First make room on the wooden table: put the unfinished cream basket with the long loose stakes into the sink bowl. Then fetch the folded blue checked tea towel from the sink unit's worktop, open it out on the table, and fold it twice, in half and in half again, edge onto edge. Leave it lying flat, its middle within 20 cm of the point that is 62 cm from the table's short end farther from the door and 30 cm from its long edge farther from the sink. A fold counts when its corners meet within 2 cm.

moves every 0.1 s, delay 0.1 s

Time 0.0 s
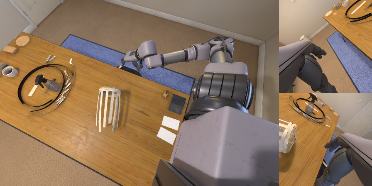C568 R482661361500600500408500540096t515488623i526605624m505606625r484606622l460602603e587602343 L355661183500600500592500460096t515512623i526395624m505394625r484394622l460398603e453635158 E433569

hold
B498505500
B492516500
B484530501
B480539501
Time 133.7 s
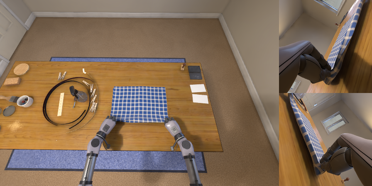C566 R546714288501578563437451561000t512541624i521550626m505551625r489547622l472549609e561646175 L448714291500578563437549440000t513461624i521448626m505449626r489453622l472452609e434647178 E500566

R500513476505499500500m500488494 L500512477504502500500
R502508483504499499500 L500509483504502500500
R500505490 L498506490
R500502497 L499503496
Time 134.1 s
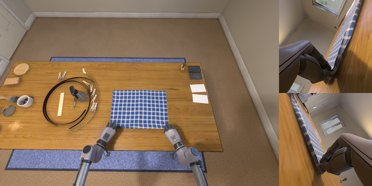C566 R546719278501574568436449557000t512541624i521550626m505551625r489547622l472549609e569643171 L448719281500574568435551444000t513461624i521448626m505449626r489453622l472452609e425644173 E500566

R501500501501499501500
hold
hold
L500499502501500500500
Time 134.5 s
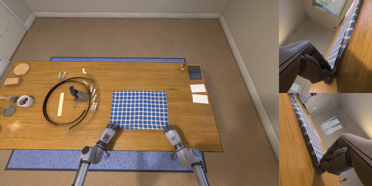C566 R547719278501573568436448557000t512541624i521550626m505551625r489547622l472549609e571642171 L448719281500574568435552444000t513461624i521448626m505449626r489453622l472452609e424644173 E500566

Rt508538479
Rt507530485i499484492m500493496r500504500l499503500 Lt506470486i499518492m500507496r500496500l499496501
Rt504508495i500501498m500506499r499514502l498509501 L500500501t503492496i500499499m500493499r499487501l498490501
Rt503487500i501515500m500515500r498518501l497517501 Lt502512500i502484500m500486500r498478500l496482501
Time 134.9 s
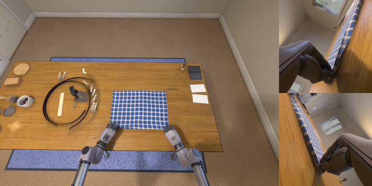C566 R547719278501573568436448557000t512541624i521551626m505552625r489549622l471550609e571642171 L448719281500573568435552444000t513461624i521448626m505448626r489450622l471449610e424644173 E500566

Rt502482501i502517500m500513500r498517499l496517500 Lt502518501i502482500m500482500r498481500l496480500
R499500501t502480502i502516500m500513501r499510499 Lt500520501i502482499m500486500r499490499l497488499
Rt500491501i501507500m500506501l499506499 Lt500509500i501492499r500496500l499494499
Rt500498500m500503500r500502500 Li500498499m500498500r500498500
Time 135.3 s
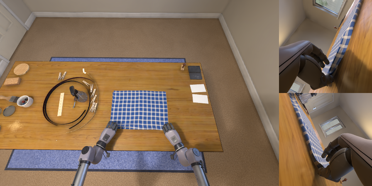C566 R547719278500573568436448556030t515524624i522570625m505568625r487569622l467569610e571643171 L448719281500573568435552444033t515477624i523428626m505429625r487430622l467430609e424644173 E500566

Ri500499500 Li500501500
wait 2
R501497499499499499500t500499500i500501500m500501500r500501500l500501500 L498497498499501500500i500499500m500499500r500499500l500499500
R503493498498499499500t500497500i500503500m500503500r500503500l499503500 L496494496498501500500
R505489496497499499500 L492489493497501501500l500499500
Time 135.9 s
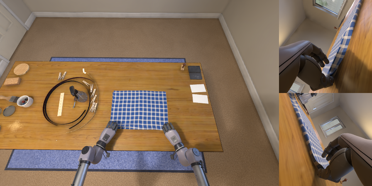C566 R547718278500573568436448556031t515524624i522570625m505570625r487570622l467570609e571642170 L448718281500573568435552444035t515478624i523428625m505428625r487428622l467428609e424644173 E500566

R509485496495499499500t500499500i500501500m500501500r500501500 L488484492495501501500t500502501i500498500m500498500r500498500l499497500
R512481500493500500500t500497500i500503500m500503500r500503500l499503500 L484481495493500500500t500503501i500497500m500497500r500497500
R515477504492502500500t500497500i500503500m500503500r500503500 L482478501492499500500t500503500l499497500
R519474510489503501500 L479474509490497499500i500499500
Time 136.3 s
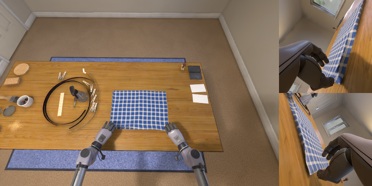C566 R551712276499578562434453559037t515521624i523573625m505573625r487573622l466574609e570640166 L443712277501578562434547442039t515480625i523426625m505426626r487426622l466425609e422640167 E500566

R523472515487505502500l500501500 L476471515487495498500
R526469520486506502500 L474470520485494498500
R526469521485506502500 L474470521485493498500
R525471520485506501500 L475471520486494498500
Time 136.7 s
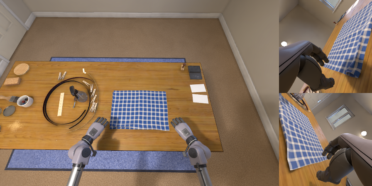C566 R560700282500588547439463570041t515519624i523575625m505575625r487575622l466576609e573640167 L433701282501589546438537430042t515482624i523425625m505425626r487425622l466424609e419640168 E500566

R523475518487506501500 L477474518487495498500
R517481514490505502500 L482480514490495499500
R511487509494503501500 L489488509494497499500
R507493504497502500500 L495494504497499500500
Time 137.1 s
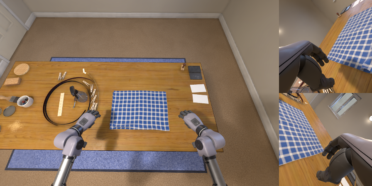C566 R569690288501595530445475580042t515519624i523575625m505575625r487575622l466576609e585640176 L423690289500595530445525421042t515482624i523425625m505425626r487425622l466424609e407640177 E500566

L497498501499499500500
L500500500
hold
hold
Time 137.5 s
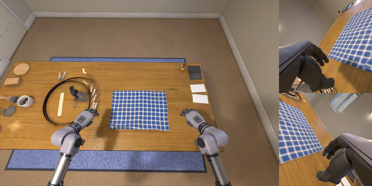C566 R572688290501597526448478582042t515519624i523575625m505575625r487575622l466576609e587640178 L421688290500597526447522418042t515482624i523425625m505425626r487425622l466424609e405639179 E500566

hold
B500499502
B502493508
B505484519
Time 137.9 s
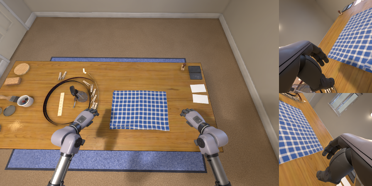C566 R571688290501597526448478582042t515519624i523575625m505575625r487575622l466576609e586640177 L421688290500597526447522418042t515482624i523425625m505425626r487425622l466424609e405640179 E500566

B508474531
B511465541
B514457549
B516450558
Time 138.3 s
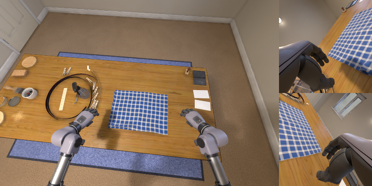C566 R571688289501597526448478582042t515519624i523575625m505575625r487575622l466576609e587640178 L421688290500597526447522418042t515482624i523425625m505425626r487425622l466424609e405639179 E500566

B518446564
B520441571
B521439573
B523436577
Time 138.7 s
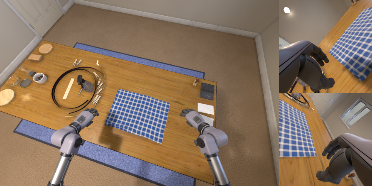C566 R571688289501597526448478582042t515519624i523575625m505575625r487575622l466576609e582640174 L421688290500597526447522418042t515482624i523425625m505425626r487425622l466424609e400639181 E500566

B522438574
B522438574
B521441571
B518446564
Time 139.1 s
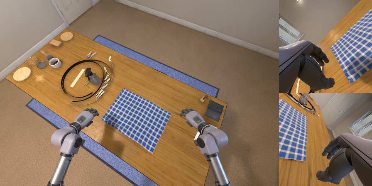C566 R572688290501597526448478582042t515519624i523575625m505575625r487575622l466576609e582640174 L422688290501597526447522418042t515482624i523425625m505425626r487425622l466424609e401639180 E500566

B516452557
B514458551
B511466541
B508474531
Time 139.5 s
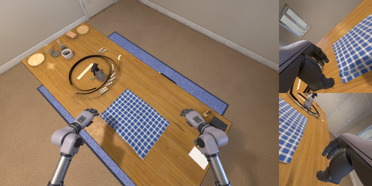C566 R572688290501597526448478582042t515519624i523575625m505575625r487575622l466576609e584640176 L422688291500597526447522418042t515482624i523425625m505425626r487425622l466424609e402640180 E500566

B505483520
B502492509
B498496506
B493491513
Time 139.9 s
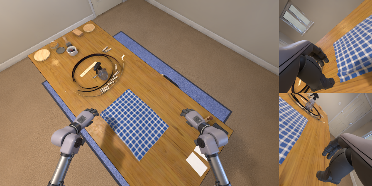C566 R572688290501597526448478582042t515519624i523575625m505575625r487575622l466576609e587640178 L422688291500597526447522418042t515482624i523425625m505425626r487425622l466424609e405640179 E500566

B489481525
R502500499 B485471536
B481463546
B478457555
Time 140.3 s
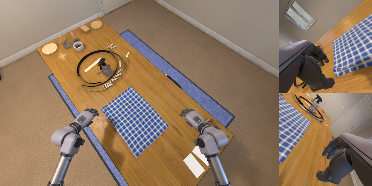C566 R571688290501597526448478582042t515519624i523575625m505575625r487575622l466576609e584640177 L421688291500597526447522418042t515482624i523425625m505425626r487425622l466424609e402640182 E500566

B475451562
B473446568
B471443572
B470441575
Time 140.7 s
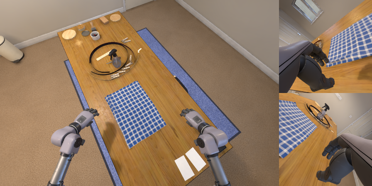C566 R571688290501597526448478582042t515519624i523575625m505575625r487575622l466576609e583640177 L421688290500597526447522418042t515482624i523425625m505425626r487425622l466424609e401639183 E500566

B471441575
B471440576
B471441574
B473447567
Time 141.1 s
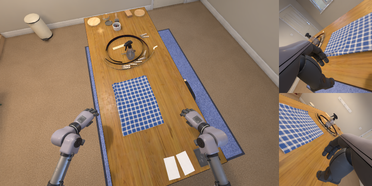C566 R572688289501597526448479582042t515519624i523575625m505575625r487575622l466576609e583640177 L422688290501597526447522418042t515482624i523425625m505425626r487425622l466424609e401639183 E500566

B475451562
B478457555
B482464546
B486472536
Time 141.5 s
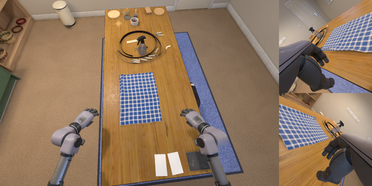C566 R572688289501597526448479582042t515519624i523575625m505575625r487575622l466576609e584640177 L422688290500597526447522418042t515482624i523425625m505425626r487425622l466424609e402639181 E500566

B489480526
B493489515
hold
hold
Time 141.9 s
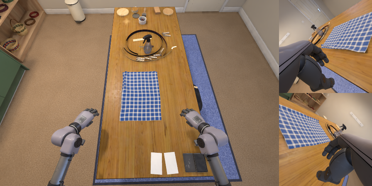C566 R572688289501597526448478582042t515519624i523575625m505575625r487575622l466576609e586640178 L422688290500597526447522418042t515482624i523425625m505425626r487425622l466424609e405640179 E500566

hold
hold
hold
hold
R497501506499500500500 L503501506499500500500
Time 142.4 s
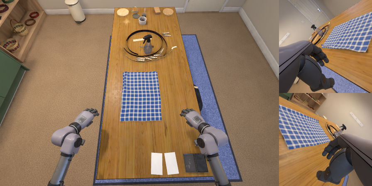C566 R571688290501597526448478582042t515519624i523575625m505575625r487575622l466576609e587640177 L421688290500597526447522418042t515482624i523425625m505425626r487425622l466424609e405640179 E500566

R493503513498501500500 L507503513498499500500
R488506524497501500500 L512506524497499500500
R484509531496502500500 L517509531496498500500
R480509539495502501500 L521509539495498500500
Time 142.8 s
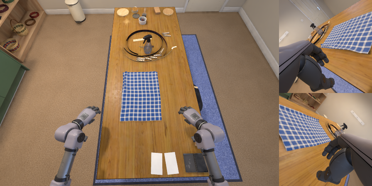C566 R569690295501597523448481583042t515519624i523575625m505575625r487575622l466576609e579645184 L424690296500597523448520417042t515482624i523425625m505425626r487425622l466424609e412645185 E500566

R478510542495502501500 L522510542494498500500
R477511543495502500500 L523511543494498499500
R476511542494503500500t500499500i500501500m500501500r500501500l500501500 L524511542495498499500t500501500i500499500m500499500r500499500l500499500
R476513541494504501500 L525512540495496500500
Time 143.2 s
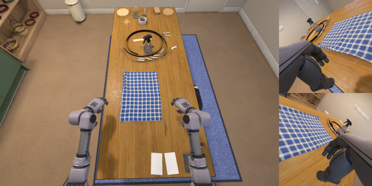C566 R559695312500599516451487586042t515519624i523575625m505575625r487575622l466576609e561652205 L434695313500599515450513414042t515482624i523425625m505425626r487425622l466424609e430652207 E500566

R477515540495505501500i500501500 L527514539495494500500
R477517536496507500500 L528517535496492500500
R475519535497509500500 L530520533496489499500
R476520534497511500500 L530520531497487499500
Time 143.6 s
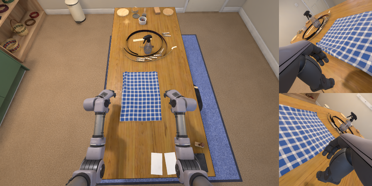C566 R549701330500600507458494591043t515518624i523576625m505576625r487576622l466577609e548650226 L446701330500600507458506409044t515482624i523424625m505424626r487424622l466423609e445650226 E500566

R476521532497512500500 L531521530498487500500
R478520530498511500500 L529520528498488500500
R480518526498509500500 L525518525498489500500
R486513519499507500500 L519513518499492500500
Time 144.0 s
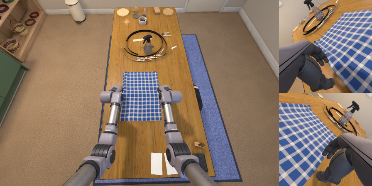C566 R538710344500600502474498596043t515518624i523576625m505576625r487576622l466577609e539643243 L459710343500600502476502403044t515483624i523424625m505424626r487424622l466423609e457643242 E500566

R491509512500505500500 L512508511499495500500
R497505505 L505505504
L501502501500499500500
R500500500500500500500
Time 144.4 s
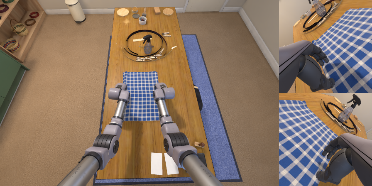C566 R533714350500600500481500598043t515518624i523576625m505576625r487576622l466577609e537638251 L465714349500600500484500401044t515483624i523424625m505424626r487424622l466423609e460638250 E500566

hold
hold
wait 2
L499500500
hold
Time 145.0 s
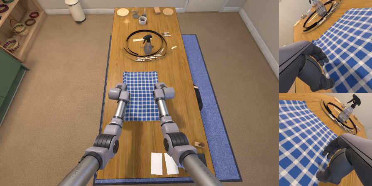C566 R533714350500600500481500598043t515518624i523576625m505576625r487576622l466577609e537638251 L465714349500600500484500401044t515483624i523424625m505424626r487424622l466423609e460638250 E500566

hold
hold
R499505501 L500504501
R498510502 L501509502
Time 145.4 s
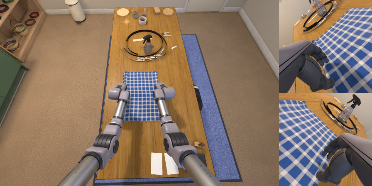C566 R533715350500600500481500598043t515518624i523576625m505576625r487576622l466577609e537638251 L465715349500600500484500401044t515483624i523424625m505424626r487424622l466423609e460638250 E500566

R497513502499500500500 L501513502
R496514503 L501515502500499500500
R497513503 L500513502
R498510502 L500510502
